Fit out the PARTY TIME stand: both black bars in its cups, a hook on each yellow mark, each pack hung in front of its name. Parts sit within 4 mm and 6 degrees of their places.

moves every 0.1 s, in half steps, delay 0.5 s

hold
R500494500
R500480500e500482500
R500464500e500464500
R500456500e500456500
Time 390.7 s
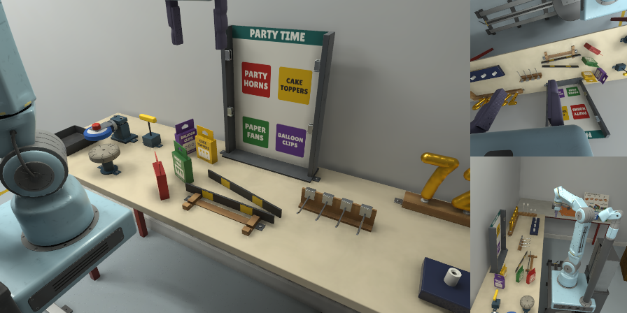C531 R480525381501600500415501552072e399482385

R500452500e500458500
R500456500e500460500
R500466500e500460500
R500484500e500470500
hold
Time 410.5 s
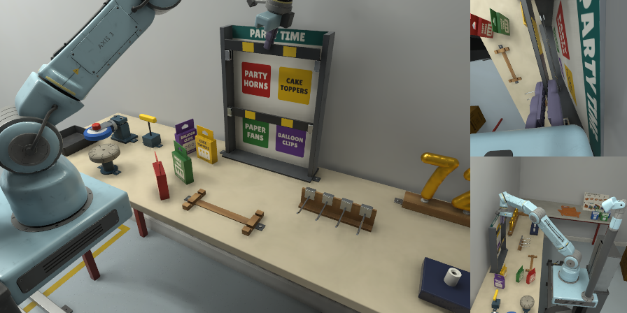C531 R525547480481596519555495583005e462508435

R503510501
R499506496
R496506495
R499508498
R500512500
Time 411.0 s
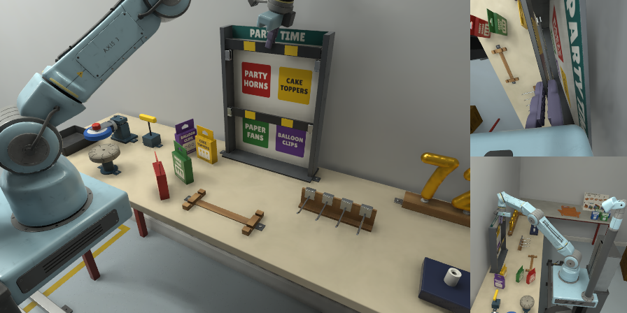C531 R527548483481596518552494585005e466513437

R501518502
R501520502
R501520502
R501518502498500501500
R501512502
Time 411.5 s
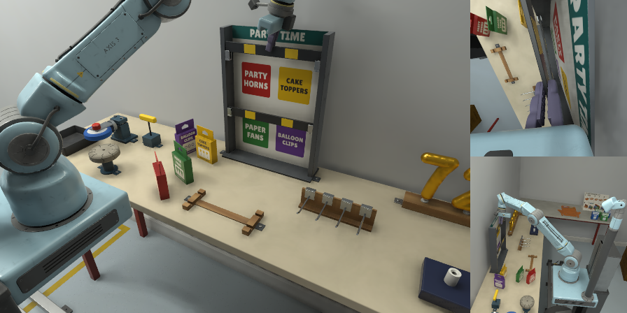C531 R527550483481596519552494585005e465511436

hold
hold
hold
hold
hold
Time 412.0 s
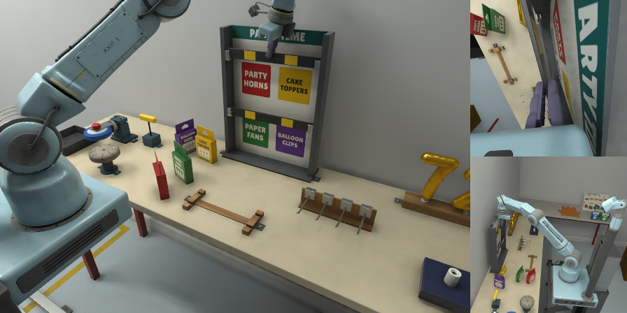C531 R527555483480596518552495585005e465512437

hold
R500504500500500500512
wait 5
R500498500
hold
R500488500
R500470500
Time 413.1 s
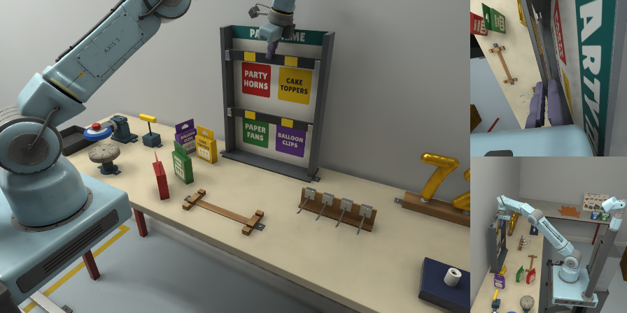C531 R527555483480596518552495585013e465512437

R498460494
R493462488
R485476471500498500500
R474492452
R473512440499490496500
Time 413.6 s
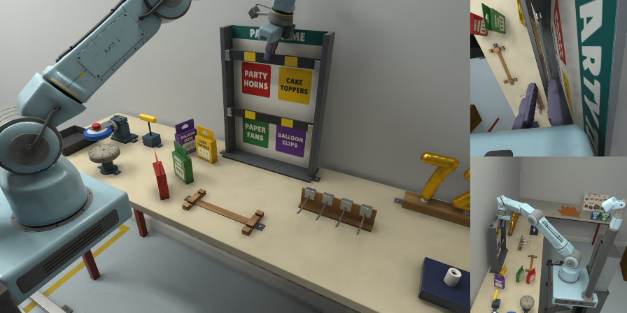C531 R527554483480596518552495585018e465512437

R488532438495478493500
R505548445493470492500
R516556451495468491500
R519556454496466489500
R520558456496466489500
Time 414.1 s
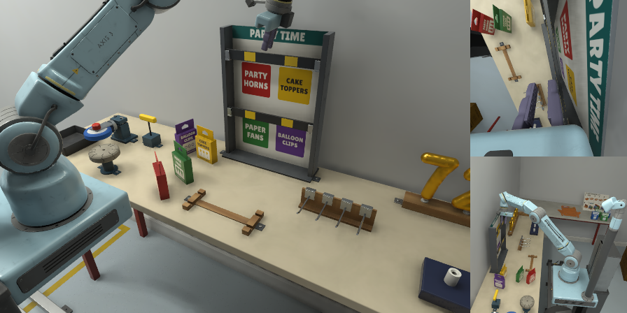C531 R523547475481597517551495586018e458501432

R519558459496466489500
R521558458496466489500
R521556458498466488500
R521558458500466487500
R521556458500466487500
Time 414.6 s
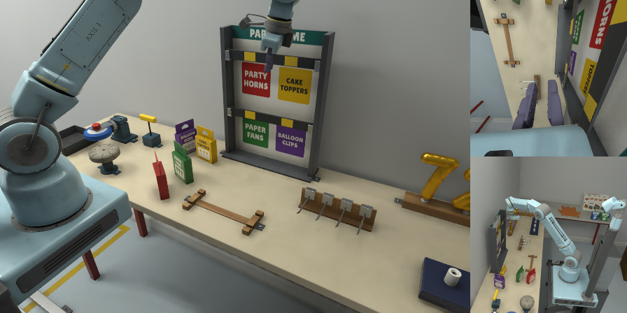C531 R525561461486599508523495597018e458499428

R521554458500466487500
R519556461501466487500
R521556458502466489500
R519556461502466489500
R519556461504466488500
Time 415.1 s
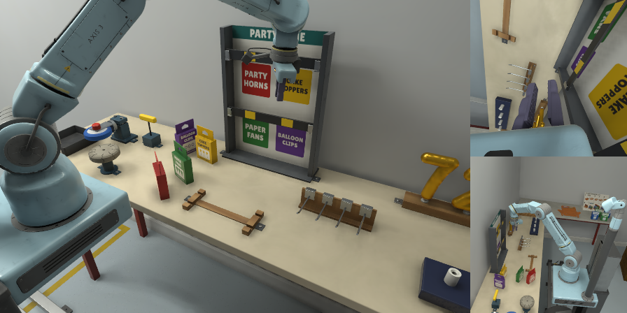C531 R531577450495600503491497599018e461500424

R519556461506466487500
R521558460507466489500
R519556461507468489500
R519558461507466489500
R518556461507466491500
